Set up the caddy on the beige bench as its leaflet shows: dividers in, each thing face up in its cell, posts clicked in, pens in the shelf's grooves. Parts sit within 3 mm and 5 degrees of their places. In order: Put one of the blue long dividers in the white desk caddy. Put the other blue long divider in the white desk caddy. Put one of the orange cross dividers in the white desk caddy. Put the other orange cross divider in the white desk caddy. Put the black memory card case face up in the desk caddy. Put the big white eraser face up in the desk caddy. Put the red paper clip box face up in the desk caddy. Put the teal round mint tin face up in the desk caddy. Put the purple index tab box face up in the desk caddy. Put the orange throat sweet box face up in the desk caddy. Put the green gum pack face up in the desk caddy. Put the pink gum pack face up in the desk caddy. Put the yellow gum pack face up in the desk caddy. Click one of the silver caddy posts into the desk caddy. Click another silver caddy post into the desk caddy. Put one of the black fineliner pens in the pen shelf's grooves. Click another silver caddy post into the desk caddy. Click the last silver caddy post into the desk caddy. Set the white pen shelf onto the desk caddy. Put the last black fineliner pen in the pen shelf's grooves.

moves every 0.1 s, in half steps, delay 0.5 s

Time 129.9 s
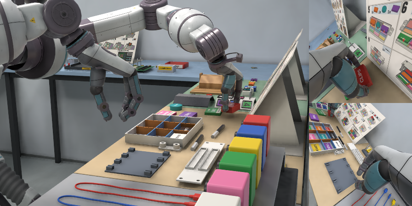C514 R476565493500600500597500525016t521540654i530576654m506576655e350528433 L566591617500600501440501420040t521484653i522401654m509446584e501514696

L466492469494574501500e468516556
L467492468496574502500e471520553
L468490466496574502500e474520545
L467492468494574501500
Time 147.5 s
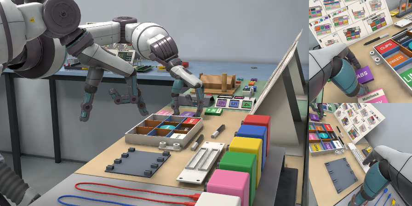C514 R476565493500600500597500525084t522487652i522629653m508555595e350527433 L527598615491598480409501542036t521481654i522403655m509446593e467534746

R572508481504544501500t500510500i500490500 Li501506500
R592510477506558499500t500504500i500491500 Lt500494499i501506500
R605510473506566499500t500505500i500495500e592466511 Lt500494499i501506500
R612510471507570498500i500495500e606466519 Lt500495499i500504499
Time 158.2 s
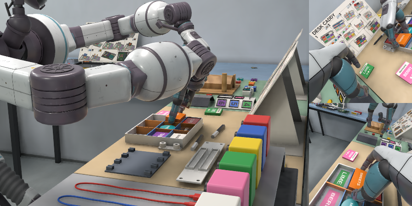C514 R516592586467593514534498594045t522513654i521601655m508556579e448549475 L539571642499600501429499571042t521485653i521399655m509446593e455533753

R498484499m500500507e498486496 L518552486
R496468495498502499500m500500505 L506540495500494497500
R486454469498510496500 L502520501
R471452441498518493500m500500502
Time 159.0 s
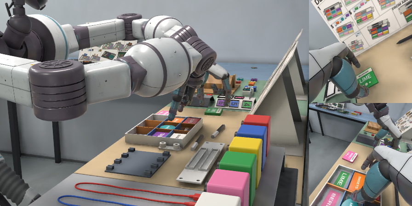C514 R516588585467594514535499594050t521510654i521606655m508554591e448547474 L553593630501600500404501530043t521485653i521399655m509446593e473530740

R453470393493532492500e382468427
R452470394492530491500
R453468393490530493500
R450472393490532493500e385482454
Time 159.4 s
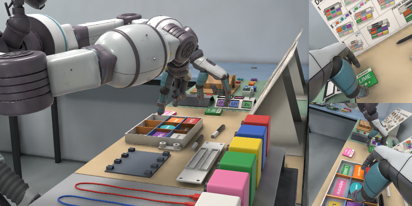C514 R508580567476596515551499586050t521510654i521606655m508554593e433540459 L553593630502600500405502530043t521485653i521399655m509446593e472530740

R453472393489532494500e383478460
R452470394489530494500 Le501502498
R454470394489530494500e392488474
R453474395490532497500e396496480
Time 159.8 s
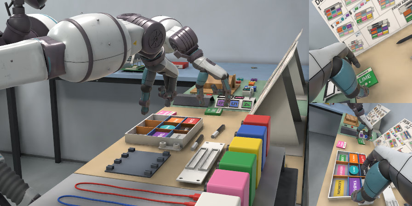C514 R499574546486598515569499572050t521510654i521606655m508554593e409534444 L553593630502600500405502530043t521485653i521399655m509446593e472530740

R454468394488532496500e398492486
R453472395487530498500e406502489
R456478402487528498500e416502495
R463488415491526498500e428502499
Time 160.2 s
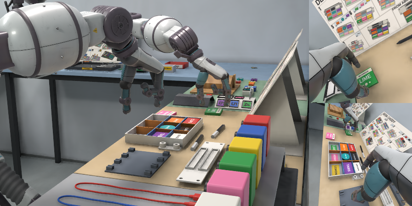C514 R489568524494599511583499555050t521510654i521606655m508554593e385531436 L553593630502600500404502530043t521485653i521399655m509446593e472529740

R477508443493518500500e451506499
R490524473
R498524493
hold
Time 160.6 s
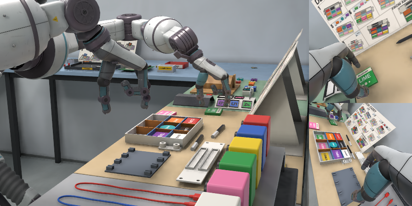C514 R480562503498600504593500536050t521510654i521606655m508554593e363531432 L553593630502600500404502530043t521485653i521399655m509446593e472530740

hold
hold
L498506499500498500500
L497516498
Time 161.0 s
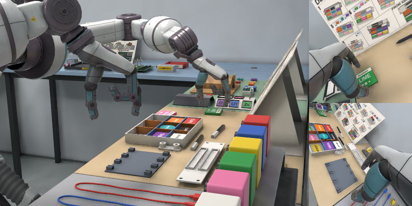C514 R476564492499600500597501526050t521510654i521606655m508554593e352532432 L553593630502600500404502530043t521485653i521399655m509446593e472531740

L497524498
L498526499
L500520500
L500516500
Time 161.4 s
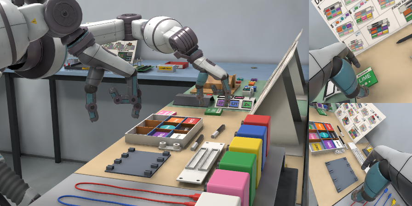C514 R476565492499600500597501526050t521510654i521606655m508554593e352532432 L553593630502600500404502529043t521485653i521399655m509446593e472530740

hold
hold
Lt500501500
hold
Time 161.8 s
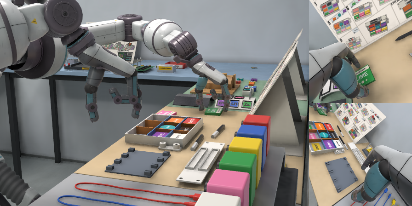C514 R476565492499600500597501526050t521510654i521606655m508554593e352532432 L553598630502600500404502529043t521485653i521399655m509446593e473531740

hold
Lt500495500i500503499
Li500505500
Li500505500
Lt501495500i500505500
Li500505500
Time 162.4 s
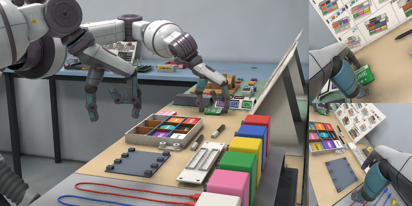C514 R476565492499600500597501526050t521510654i521606655m508554593e352532432 L553599629501600500404501529043t521485653i521399655m509446593e473531740

Li501505500
Lt501495500i501505500
Lt500497500i500502500
Lt501492499i501506499m500500498
Lt501486499i501511498m500501496
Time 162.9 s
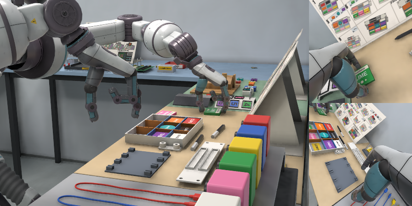C514 R476565492499600500597501526050t521510654i521606655m508554593e352532432 L552598629501600500404501529038t521483653i521404655m509446593e473531740

L502500501t501484499i501513498
L502488501t501483498i501514498m500500496
L496474495501500498500i502514498m500500496
L487458488m500500496
L466456472503502500500m500500496
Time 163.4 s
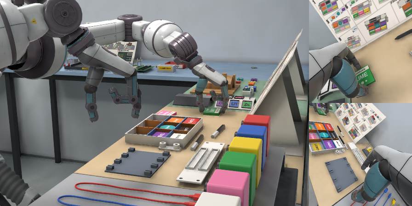C514 R476565492499600500597501526050t521510654i521606655m508554593e352532432 L552598629501600500404501529035t521482653i522408655m509446592e473531740

L442466454504502498500
L424478438507504498500m500500496e525484474
L416484432507504498500e530488470
L414482431507504500500m500500497
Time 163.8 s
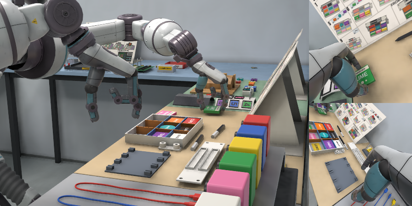C514 R476565492499600500597501526050t521510654i521606655m508554593e352532432 L552595629502600500404502529033t521480653i522408655m509446586e473531740

L413484433507502500500m500499498
L416482432506502499500
L416482432506504499500e543468442
L414482431507504500500t502486498m500499499e549468431
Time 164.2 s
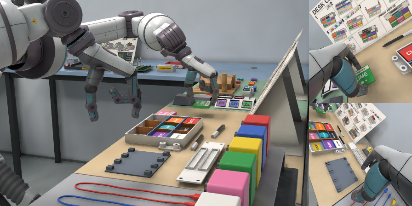C514 R476565492499600500597501526050t521510654i521606655m508554593e352532432 L540589620503600503405502531033t521480653i522408655m509446582e475527737

L414482431507504500500e550466423
L421490436506504499500
L430502443506502499500
L450518460506502499500
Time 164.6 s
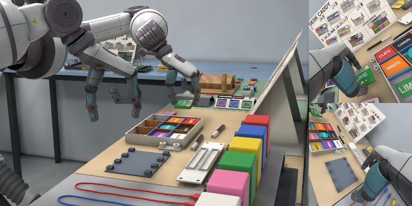C514 R476565492499600500597501526050t521510654i521606655m508554593e352533432 L523586607505600507405502532033t521480653i522408655m509445580e482522729

L473528480
L492526494
hold
L502504501
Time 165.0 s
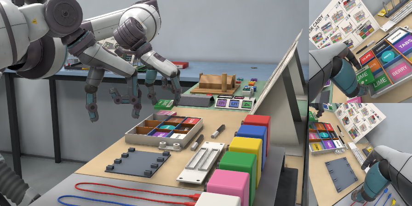C514 R476565492499600500597501526050t521510654i521606655m508554593e352533432 L506583594506599511406502535034t522480653i522408655m509444579e492516714

hold
hold
L502506501495502504500
L504512505489502504500
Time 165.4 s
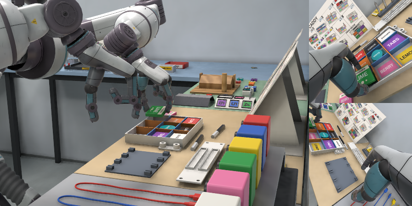C514 R476565492499600500597501526050t521510654i521606655m508554593e352533432 L501587590507599513407502535034t522480653i522408655m509444579e496514705

L504516508488502506500
L502516504491502506500e491526526
L501512498
L501510496
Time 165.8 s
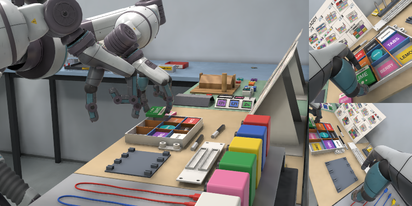C514 R476565492499600500597501526050t521510654i521606655m508554593e352533432 L501588590507599513407502536034t522480653i522408655m509444579e496514705

L500506497498500499500
L498502499
hold
Lt500486498
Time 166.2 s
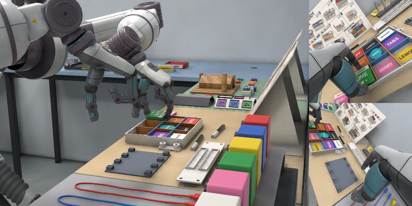C514 R476565493499600500597501526050t521510654i521606655m508554593e352533432 L501591591503600506407500537034t522480653i522408655m509444579e494518711

hold
Lt500493499i501508499
Lt501500500i500501500
Lt501500500i500499500
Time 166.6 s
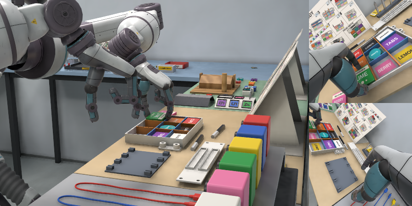C514 R476565492499600500597501526050t521510654i521606655m508554593e352533432 L501592590503600505407501537034t522480653i522408655m509444579e495519711

Lt501500500
Lt500501500i500499500
Li500499500
Lt500505500i500495500m500500501
Lt500507500i500491500m500501506
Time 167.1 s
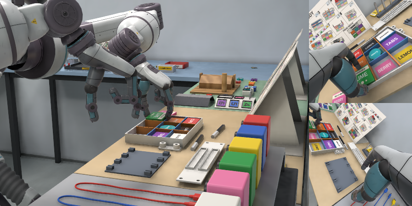C514 R476565492499600500597501526050t521510654i521606655m508554593e352533432 L501592590503600505407501537035t521481653i522408655m509444579e495519711

Lt500509500i500488500m500502509
Lm500502509
Lt500503500m500500507
Lm500499505
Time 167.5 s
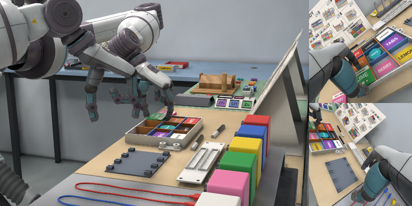C514 R476565492499600500597501526050t521510654i521606655m508554593e352533432 L501592590503600505407501537037t522483653i522406655m509444579e495519711

L500492500
L500478500500502500500m500500502
L501468508500514500500
L505466524500534500500
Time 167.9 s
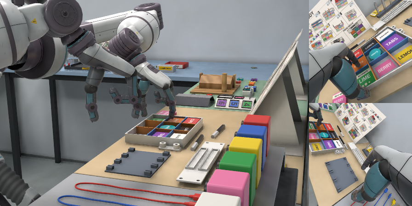C514 R476565492499600500597501526050t521510654i521606655m508554593e352533432 L501592590503600505407501537050t522491653i522394655m509446587e495519711

L507476538499552502500e436526599
L510490547498564503500e423542610
L510502550496568502500e419548602
L510504550498570503500e421530589
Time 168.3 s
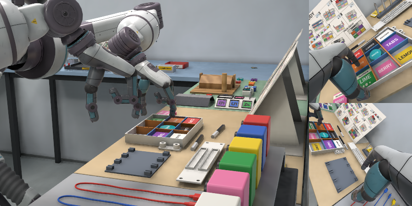C514 R476565492499600500597501526050t521510654i521606655m508554593e352533432 L501590590503600505407501537052t522492653i522393655m509445592e494518711

L508504546496568505500e431516569
L511500543496564505500
L511502543496562505500
L509504544498564503500
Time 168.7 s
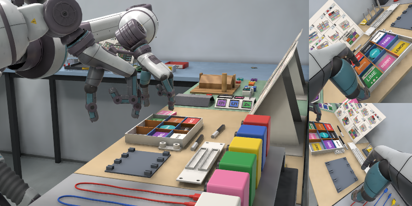C514 R476565492499600500597501526050t521510654i521606655m508554593e352532432 L502585596504600504424500565052t522492653i522393655m509446592e484521727

L509504544499566504500
L509504544499568504500
L509504544501570506500e512514494
L511514543501566506500
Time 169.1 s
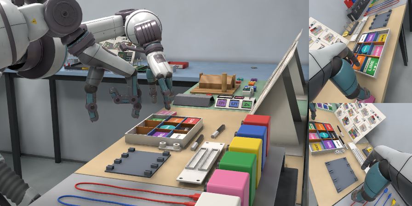C514 R476565492499600500597501526050t521510654i521606655m508554593e352532432 L504585605504600501461500592052t522492653i522393655m509446592e470526741

L510524537502558504500
L506536525502538504500
L502536511503518502500
L499526504
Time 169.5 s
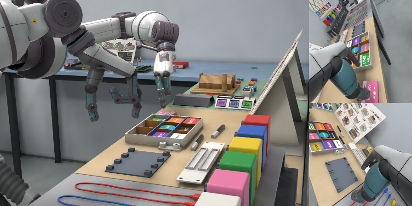C514 R476565492499600500597501526050t521510654i521606655m508554593e352532432 L506586614502600499505501600052t522492653i522393655m509446592e467529745

hold
L500502500
hold
hold
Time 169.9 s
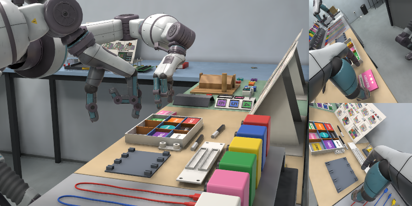C514 R476565492499600500597501526050t521510654i521606655m508554593e352532432 L508590621500600498543502590052t522492653i522393655m509446592e470531743

L502508501498502499500
L504514501
L504522501
L503524500
L500522500
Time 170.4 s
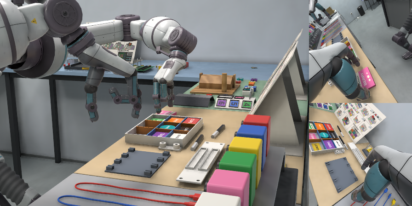C514 R476565492499600500597501526050t521510654i521606655m508554593e352532432 L508593622499600499545501590052t522492653i522393655m509446592e471531742

L500516500
hold
hold
Lt500499500
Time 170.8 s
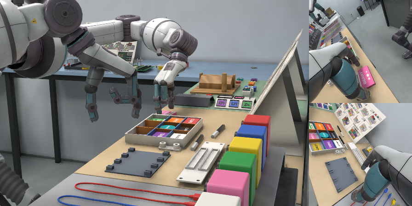C514 R476565492499600500597501526050t521510654i521606655m508554593e352532432 L508596622500600498545502589052t522492653i522393655m509446592e471532742

hold
Lt499499500
R509500502500502500500 Lt500496500i500503500
R523502502500504500500 Lt500494500i500504500
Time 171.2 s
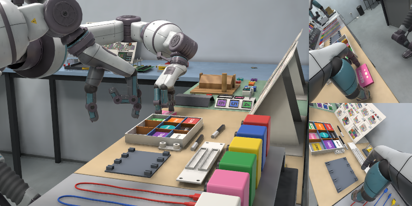C514 R476565492499600500597501526050t521510654i521606655m508554593e352532432 L508598622500600499545501589052t522492653i522393655m509446592e471532742

R549504504500508500500
R575506506500512500500 Li500505500
R596508509498516499500 Lt500495500i500505500
R609508511500518497500 Lt500495500
R616508512500518497500e605484516 Lt500495500i500505500e500502503
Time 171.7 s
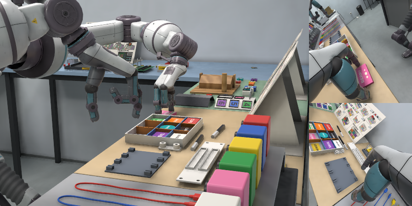C514 R477565492499600500597501525050t521510654i521606655m508554593e352532432 L508599622500600499545501589051t521491653i522393655m509446592e471532742

R617508510500518497500e605480523 Lt500495500i500505500
R617508510497520498500 Lt500495500
R619508511498520496500 Lt500497500i500502500
R619508511500520497500e601490535 L500500500t500491500i501508500m500500498
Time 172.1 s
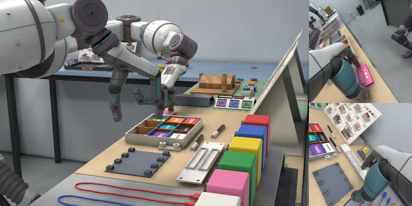C514 R492566494499600500599501516050t521510654i521606655m508554593e366531433 L508598622500600499545501589046t522488653i521398655m509446592e471532742

R617508510500520497500e602492541 L500490500t501486499i502513499m500501496
R617506510498520496500e598490546 L498470499t501485499i502514499
R617510510498520496500e597496550 L498450496t501484498i502515498m500500496
R617504510498520496500e594494555 L494442475497498498500m500500496
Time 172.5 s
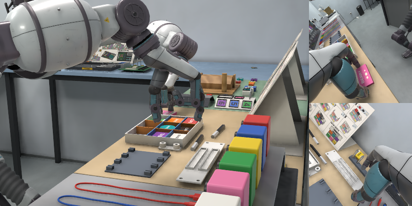C514 R515568496499600500600501503050t521510654i521606655m508554593e387528437 L508598622500600499545501589043t521487653i521400655m509446592e471533742

R614514510498520496500e595498561 L483458442496496495500t501485499m500500496
R610530510498518496500 L476472412496494492500m500500496
R600554507498516496500 L471480398496494489500
R575578503497512498500 L470482396494494488500m500500496
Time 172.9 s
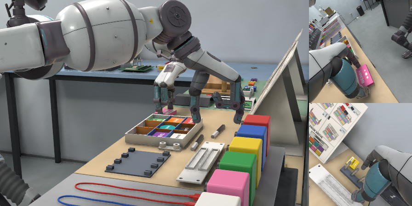C514 R539570497500600501599500490050t521510654i521606655m508554593e408526445 L508595622500600498545501589041t521485653i522401655m509447589e471533742

R545590503498508496500e534538525 L468484396493494490500e546474442
R520582503498504496500e514534508 L468482396493494490500e549472441
R506564499e503526500 L468482396493494490500m500499498e549468431
R501538498 L470490403494494491500e543464435
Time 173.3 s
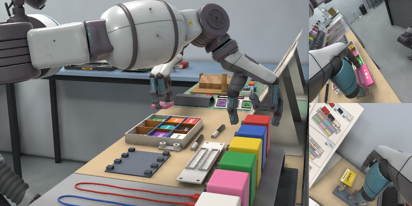C514 R562573499500600501597500477050t521510654i521606655m508554593e428526457 L505587609504600497543501590041t521485653i522401654m509446584e475528738

R498518499 L475506416494496491500e539472434
L483518440496496492500i501514499m500499499e530488450
L490526470e516500475
L496526492
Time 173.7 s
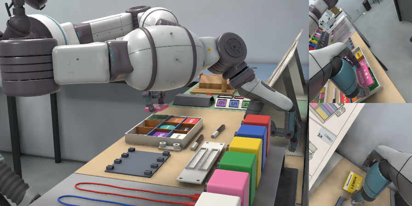C514 R571590500501600500596499472050t521510654i521606655m508554593e437533463 L499583588511599494539501592041t521485653i522401654m509446581e484522726

hold
hold
hold
hold
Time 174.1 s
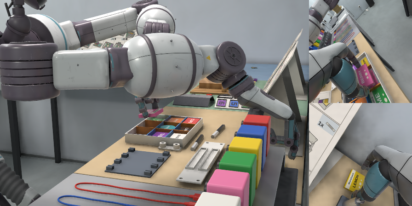C514 R570593500502600499596498472050t521510654i521606655m508554593e437535463 L494585573517598493536501593041t521485653i522401655m509445579e492516713

hold
R500508503 L501508498502500501500
R501516506 L501514498505500504500
R502522504 L501518498
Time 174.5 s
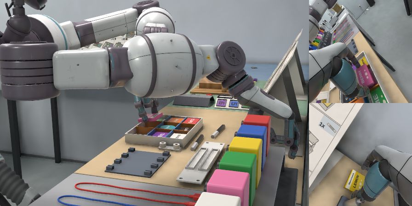C514 R571593500502600499596498472050t521510654i521606655m508554593e437535463 L494587573517598492536501593042t522485653i521401655m509444579e493517712

R502524501502500501500 L500516497
R500522500 L496512499
R499518502 L494506501
L496502502
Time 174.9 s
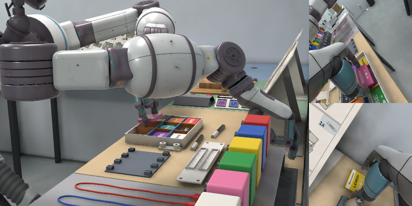C514 R570594500502600499596498472050t521510654i521606655m508554593e437535463 L494588573517598493536501593042t522485653i521401655m509444579e493517712

hold
Rt500496499
Rt501496499
Rt501495499
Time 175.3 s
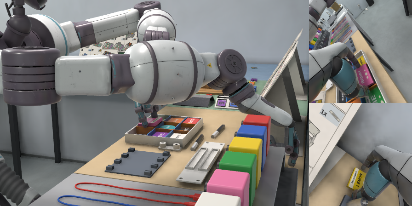C514 R571598501501600500596499472047t521512654i521606655m508554593e438538463 L494591573516599494536500593042t522485653i521401655m509444579e494517710

R497504500
Rt500503500i500497500 Lt501492499i501508499
Rt500506501i500496500 Lt500499500i500501500
Ri500496500 Lt500501500i500499500
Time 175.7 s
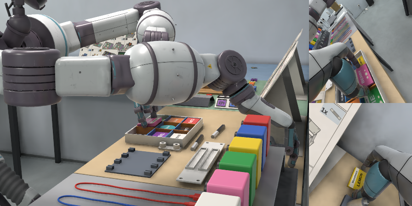C514 R571598501501600500596499472047t521513653i521606655m508554593e438538463 L494591573516599494536500593042t522485653i521401655m509444579e494517711

Ri500495500
Ri501500500 Lt500501500i500499500
Ri501496500 Lt500501500i500499500
Rt501509499i501491500m500500496 Lt500504500i500496500
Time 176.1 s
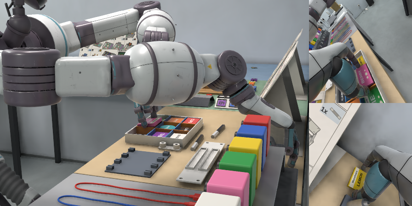C514 R571599501501600500596499472046t521514653i521605655m508554593e438538463 L494591573516599494536500593042t522485653i521401655m509444579e494517711

Rt501515498i501486499 Li500495500m500501506
Lt500503500i500496500m500502509
Rt501516498i501486498m500500496 Lt500501500m500501511
R500498500i501486499m500500496 L502494501m500500508
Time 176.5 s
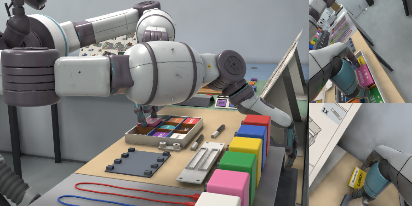C514 R570598501501600500596499472043t521515654i521603655m508554593e437538463 L493591573516599494536500593045t522487653i521399655m509444579e494517711

R500488500m500500496 L502480501502498501500m500499505
R501468498m500500496 L508464513502494501500
R500444500e497468500 L518454533502486501500m500500502
R499420502i502485499m500500496 L530452560500478503500
